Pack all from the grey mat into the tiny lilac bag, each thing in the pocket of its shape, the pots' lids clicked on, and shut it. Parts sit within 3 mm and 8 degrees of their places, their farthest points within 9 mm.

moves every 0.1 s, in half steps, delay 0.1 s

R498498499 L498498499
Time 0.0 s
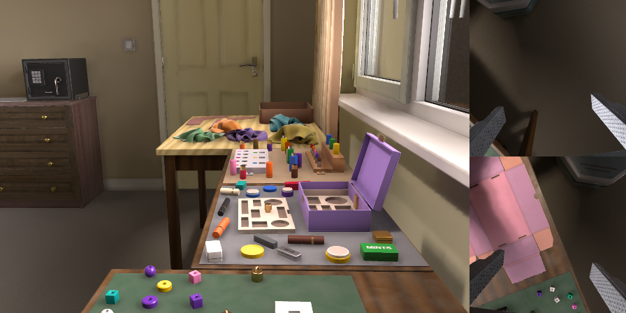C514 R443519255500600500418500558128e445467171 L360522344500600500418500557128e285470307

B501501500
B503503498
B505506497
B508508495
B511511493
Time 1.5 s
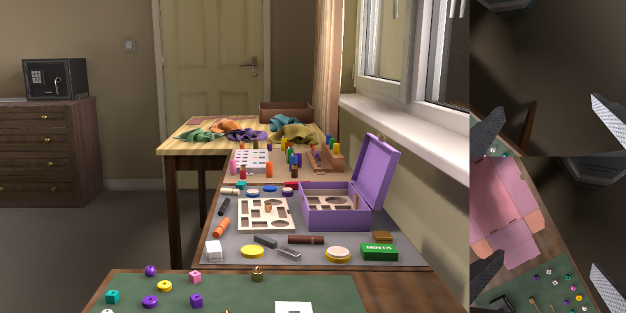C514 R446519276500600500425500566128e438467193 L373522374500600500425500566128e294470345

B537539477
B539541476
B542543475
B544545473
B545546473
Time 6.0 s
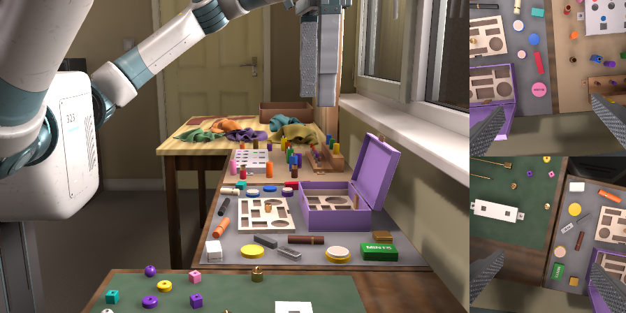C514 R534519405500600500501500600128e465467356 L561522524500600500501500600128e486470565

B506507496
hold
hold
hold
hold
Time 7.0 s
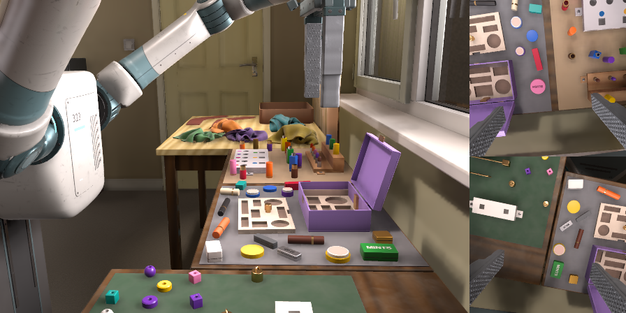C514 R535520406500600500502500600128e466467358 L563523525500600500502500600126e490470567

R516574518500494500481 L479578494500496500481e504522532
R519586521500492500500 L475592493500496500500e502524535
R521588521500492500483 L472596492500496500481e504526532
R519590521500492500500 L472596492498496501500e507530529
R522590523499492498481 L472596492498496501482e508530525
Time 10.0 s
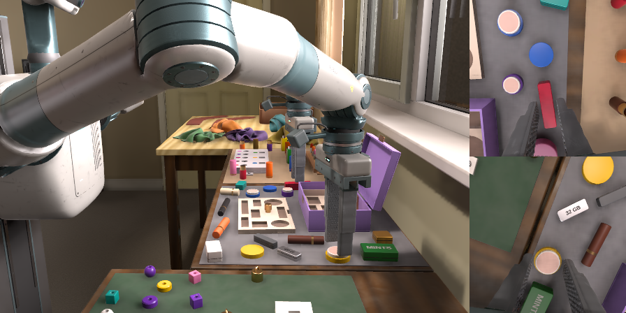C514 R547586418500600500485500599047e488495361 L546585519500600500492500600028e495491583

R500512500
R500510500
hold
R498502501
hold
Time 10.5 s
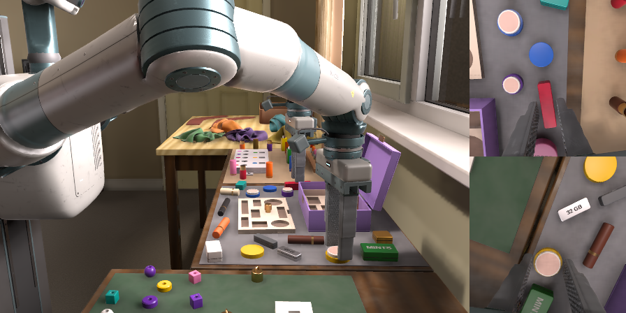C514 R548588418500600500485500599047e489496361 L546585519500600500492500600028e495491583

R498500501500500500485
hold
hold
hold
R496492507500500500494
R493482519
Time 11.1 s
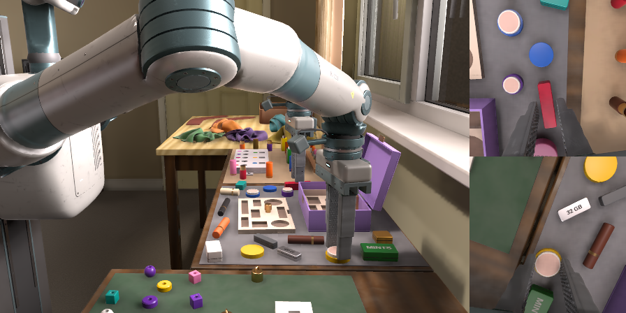C514 R548588418500600500485500599037e489496361 L546585519500600500492500600028e495491583

R485462540
R478442565
R470430586e509454550
R466434600e512452561
R465450605e516460568
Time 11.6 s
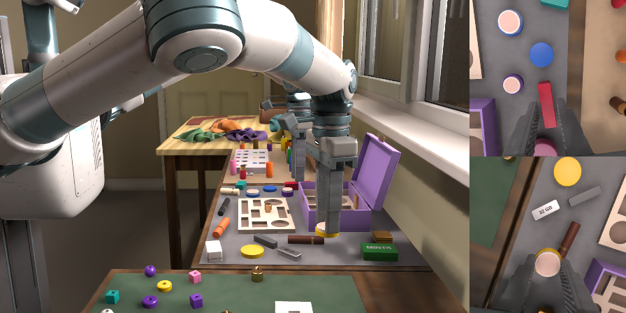C514 R544579430500600500485500599037e490491366 L546585519500600500492500600028e495491583

R463470607e521474571
R463486607e524482572
R463494607e525488574
R463500607e525490576
R463500607502500499500e524494580
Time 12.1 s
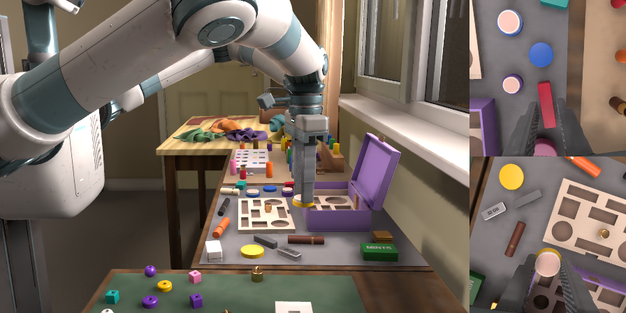C514 R537574453500600499485501599037e493484381 L546585519500600500492500600028e496491583

R463512607e525500582
R463528607e526510586
R465542605e527516590
R466548602
R470542586
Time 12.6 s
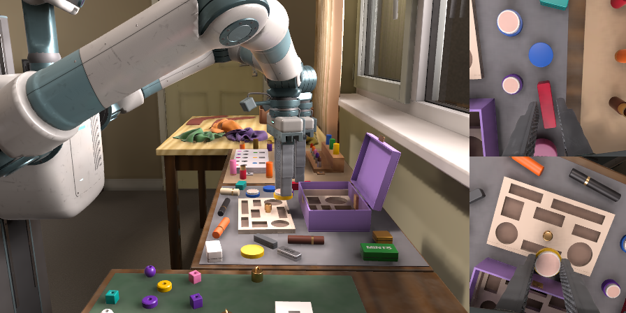C514 R529579476500600499485501599037e499483400 L546585519500600500492500600028e496491583

R476532566
R485518540
hold
hold
hold
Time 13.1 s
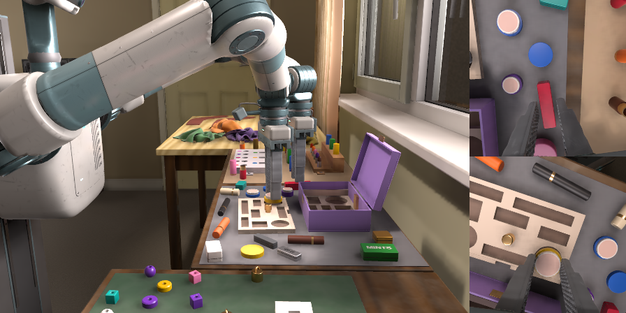C514 R526585487500600500485500599037e502486412 L546585520500600499492501600028e496491583

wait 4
R499500496
hold
hold
R498498499
hold
hold
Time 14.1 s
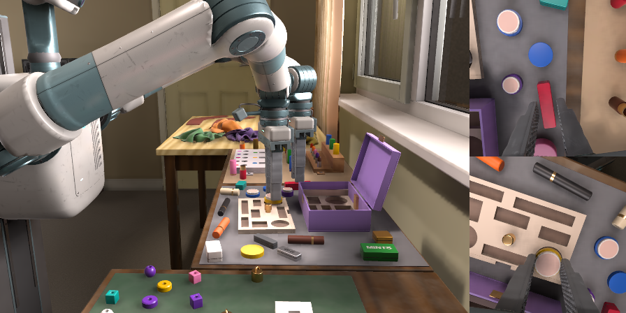C514 R526585487500600500485500599037e502486412 L546585520500600499492501600028e496491583

L499502498
R498500501 L499506496
R498504501 L499510496
R498510501 L499512498
R498512499 L499514498
R498510499 L498512499
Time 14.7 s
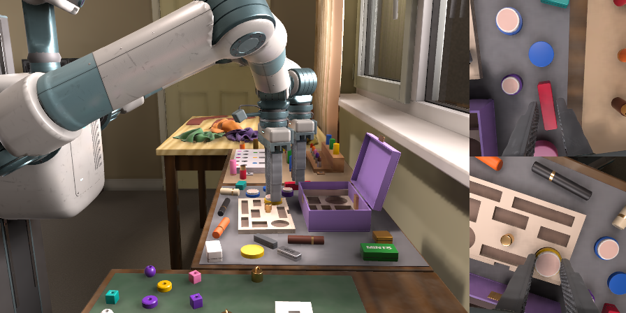C514 R526586487500600500485500599037e502487412 L546587519500600499492501600028e496492583

L498506499
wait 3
R499498498
hold
L499498496
hold
R498498499
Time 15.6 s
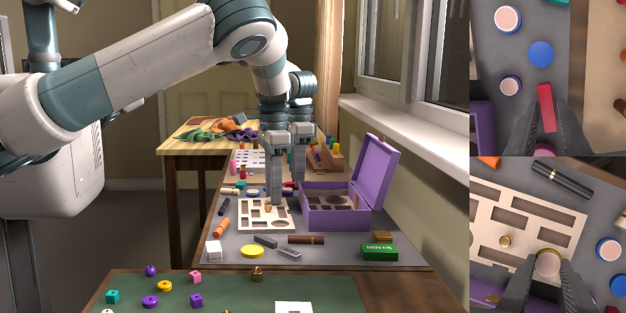C514 R526587487500600500485500599037e502488412 L546588519500600499492501600028e497493583

hold
hold
R498498499500500500510 L498496499502498499485
R498498499500500500507
hold
L498498499500500500500
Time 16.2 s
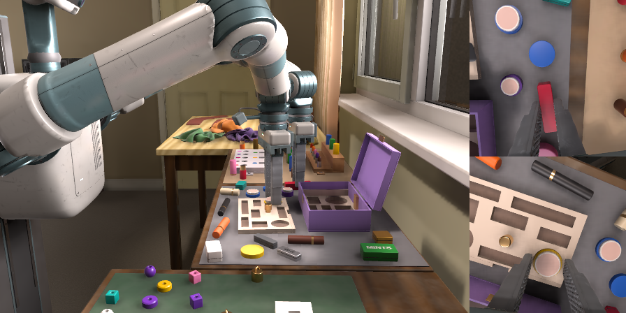C514 R526587487500600500485500599047e502488412 L546588519500600500492500600019e497492582

R499490498 L499492498500498500493
R499476498500498500500 L498476494500492500504
R505456488500490500500e492484486 L502454485500482500500
R514442471500476500500e489482470 L503432470500470500500
R527442450502462499500 L505426455500460500500
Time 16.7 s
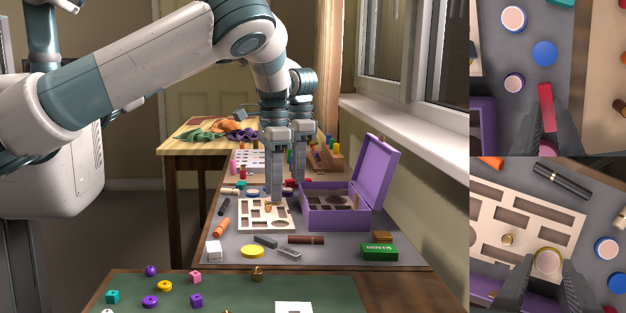C514 R526584487500600500484500599044e502486411 L546585518500600500487500599019e496491582

R538460432500454500500 L508436443500456500500
R548480423500452500500 L509460439500454500500
R552494417500452500500 L510480436500454500500e516480435
R554498417500452500500 L510492436500452500500
R552498417500452500500e499528442 L508496437499452498500
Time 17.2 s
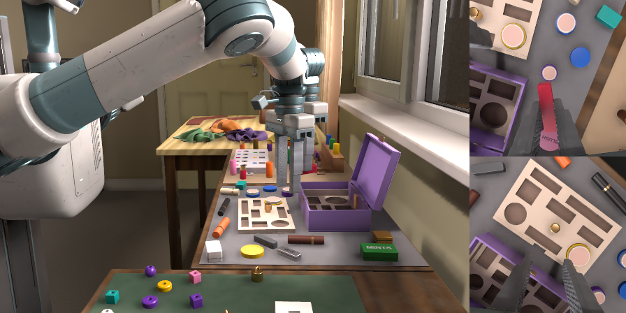C514 R534577474500600500454500589044e501488398 L548574507500600500457500590019e497484572

R553498419499452498495 L510496436499452498500
R555500421499450498500 L509498439499454498500
R558498422499450498500 L511498438499454498500
R560498421500450500500 L508500437500454500500
R560498423498452501500 L510498436500454500500
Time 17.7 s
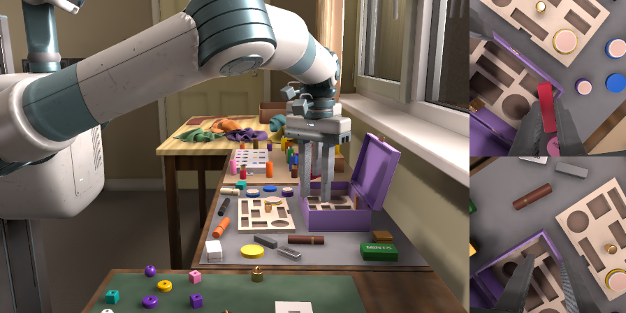C514 R547577456500600501425500566039e500494386 L551574494500600500428500570019e500481558

R563498425499452498500e501526477 L508498437500454500500
R565502430499452498500 L509502439499452498500e518520442
R570506433499450498500 L509512439499452498500
R572518443499450498500 L509526439498452499500
R575538452499450498500 L511544440498454499500
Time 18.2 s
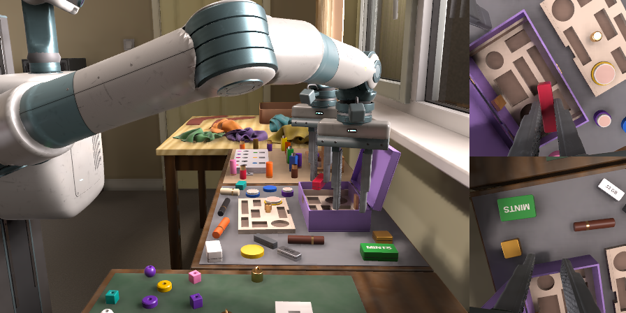C514 R560577440500600501406499535039e500500380 L553575480500600500408500540019e503483545

R565548466498456499500 L508550445498456499500
R547544482499464498500 L506542458500460500500
R527528494499476498500 L502526472500468500500
hold
L499502496499492498500
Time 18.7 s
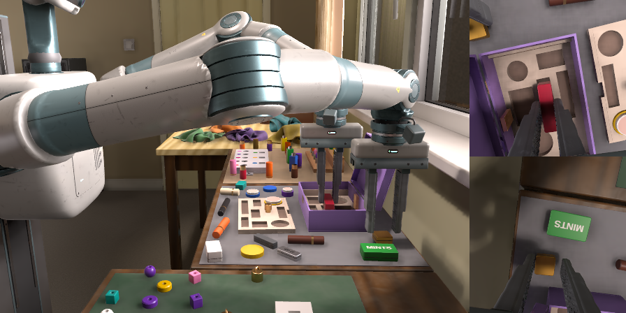C514 R573585433499600501400499506039e504510383 L555584469500600500400500510019e506488534

hold
hold
R498498501 L499498502500500500500
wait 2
R497496503 L499498504
hold
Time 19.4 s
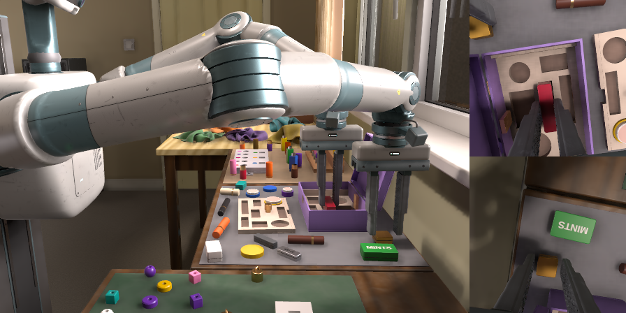C514 R574586433500600500400500504039e504510384 L555584469500600500400500506019e506488533

hold
R499498502 L497498503
R499498502
hold
hold
R498502501
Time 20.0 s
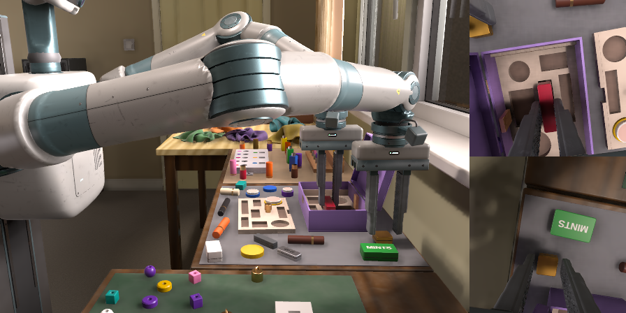C514 R574586433500600500400500504039e504510384 L555584469500600500400500506019e506488533

R498506501500498500500 L496500501
R498508501 L496502501
R498508501
R498506501 L498506501e503506491
R498506501 L498508501
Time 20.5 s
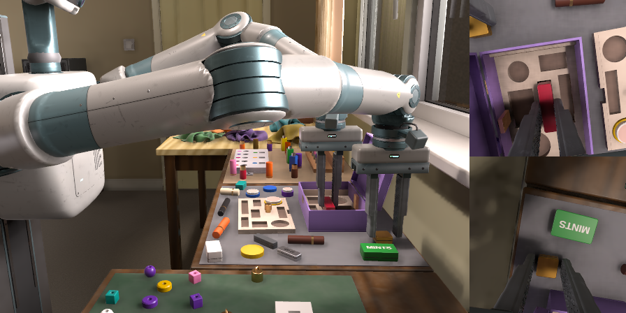C514 R574588433500600500400500503039e505511384 L555585469500600500400500506019e506488533

R498504501 L498510501
R498504501 L498510501
R496502501 L498508501
hold
hold
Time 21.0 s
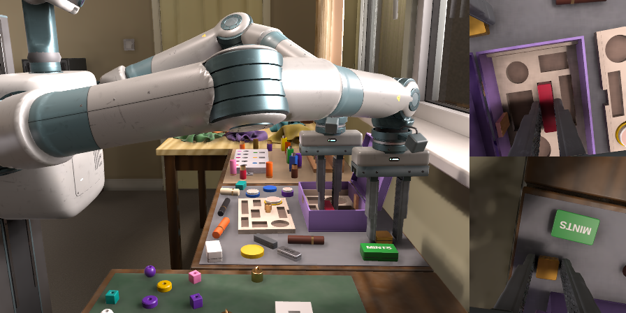C514 R574589433500600500400500503039e505512384 L555587469500600500400500506019e506489533

hold
R498498501500500500485 L496498501500500500510
L498498501500500500506
hold
hold
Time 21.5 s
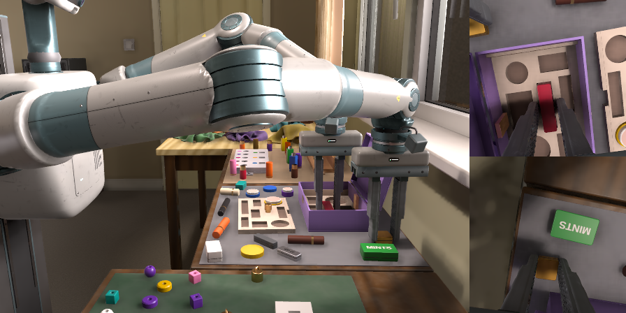C514 R574589433500600501400500503030e505512384 L555587469500600500400500506025e506489533

R498496501500500500493 L498496501
R498482501500500500504 L499484502
R499466502e499482511 L497468503
R495440504 L495450504500504500500
R485424507 L488440510500508500500
R456428513 L471452528500518500500
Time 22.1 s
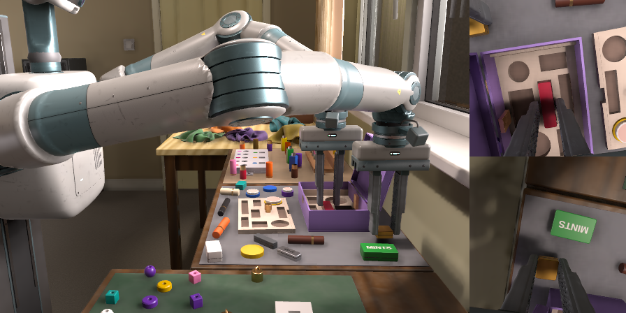C514 R574585433500600501400500503030e504509384 L555583469500600500400500507025e505487533

R427448522 L452470548500530500505e484468557
R400472530e473464460 L430486567500538500500
R386486537e474468462 L417494579500542500506
R376494540e475472466 L407498587500542500500
R372498541e479478471 L406500589501542502506
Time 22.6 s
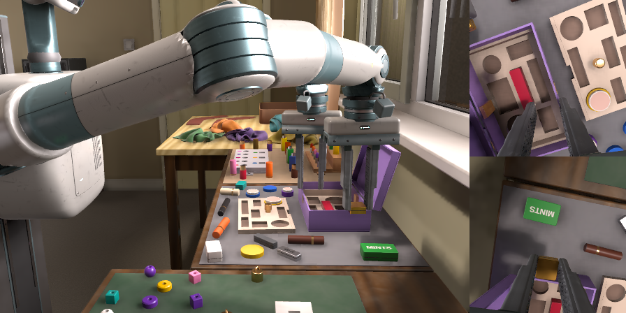C514 R556574439501600500400501503030e498498375 L543577481501600500405501531035e499478551

R372498539e480478477 L406508589501542502500
R372502539 L408518589501542502500
R372510539 L409536586501542502500
R376524540 L412546581501542502500
R390542536e504502505 L428544566501538502500e492534576
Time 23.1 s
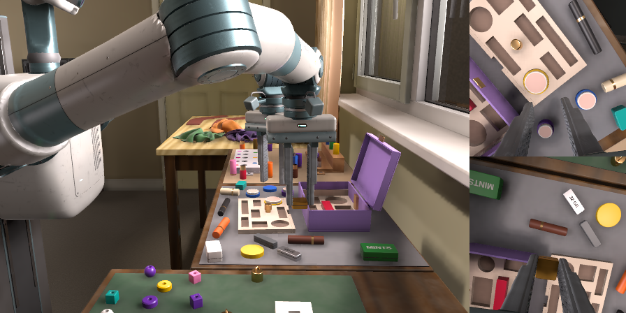C514 R532575446501600500400501503030e494494371 L525580498501600500417501556041e493475569

R411554529 L447532547501532502500e498544563
R443548517 L471518528501522502500e504536541
R469536509 Le503522518
R488518502
R496508499500500500500
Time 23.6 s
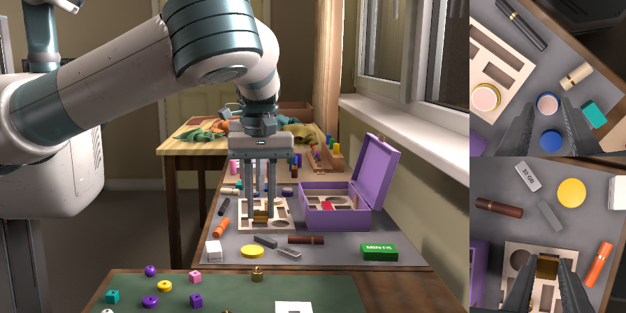C514 R515584452500600500400500503030e495495372 L515587508500600499431500573041e492482581

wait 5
L498498499
hold
R498498501
L499498498
hold
hold
L498500501
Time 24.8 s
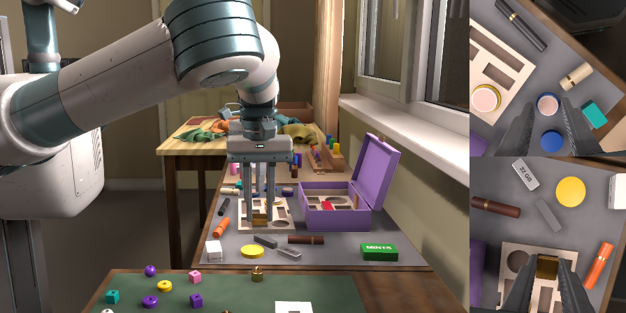C514 R515585452500600500400500503030e495496372 L515587508500600500431500573041e492482581

R498500499 L498504501
R499502498 L498508501
R499506498500498500500 L498508501
R500510500 L498508499
R498512501 L498508499
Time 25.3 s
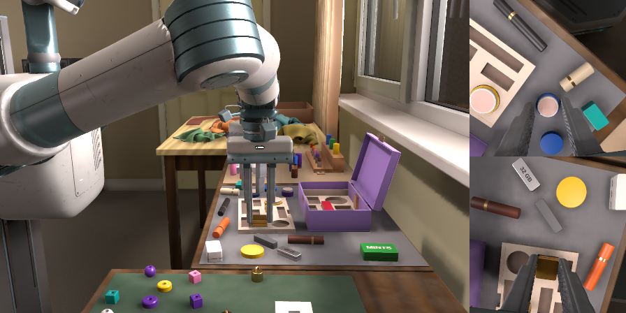C514 R515586452500600500400500502030e495496372 L515588508500600500431500573041e492482581

R498510501 L498506499
L498504501
hold
hold
hold
R498498499500500500510 L498498499500500500485
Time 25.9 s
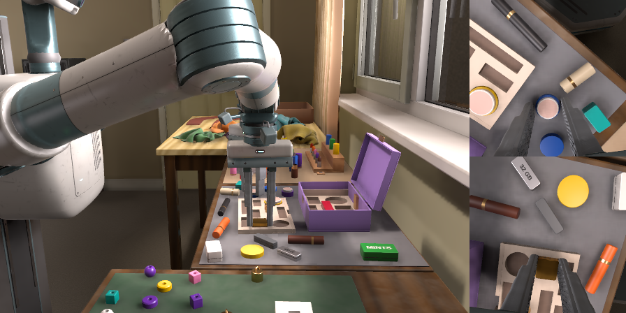C514 R515588452500600500400500502030e496498372 L515589508500600500431500573041e493483581

R498498499500500500506
hold
hold
R498496501 L498498501499500498494
R498488501
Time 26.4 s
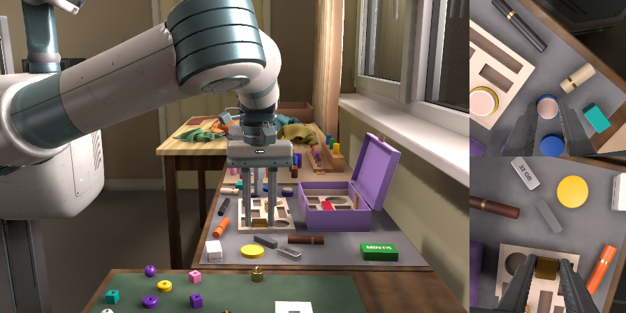C514 R515588452500600500400500502036e496498372 L514589508500600500431500573031e493483580

R500478500 L499496498
R508476493500502500500 L502484485500502500500
R523482485500502500505 L506468465502504499500
R549490468500504500500 L515452431502508499500
R575496452500504500508e496516478 L520444402502510499500
